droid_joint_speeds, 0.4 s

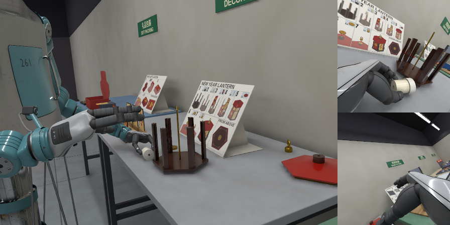R joints -32 14 0 125 32 10 44, 380 -224 265, 78 61 -13, 60 -68 43, 96, tips 15 -12 123, 21 106 124, 4 106 125. L joints -7 28 0 68 121 -43 -37, 388 296 21, 23 -87 -45, -97 -25 0, 29, tips 15 -23 124, 21 -66 125, 4 -67 125. Torso joints 458. Base. Camera 465 -773 385, 2 98 -19, 100 -4 -7

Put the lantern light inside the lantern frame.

[0.00, 0.00, 0.00, 0.00, 0.00, 0.00, 0.00, 0.00, 0.000, 0.000, 0.000, 0.000, 0.000, 0.000, 0.000, 0.000, 0.000, -0.09, 0.08, -0.01, 0.22, -0.03, 0.09, 0.16, 0.87, 0.000, -0.003, -0.001, 0.000, 0.004, 0.001, 0.000, 0.003, -0.002, 0.000, 0.000, 0.000, 0.000]
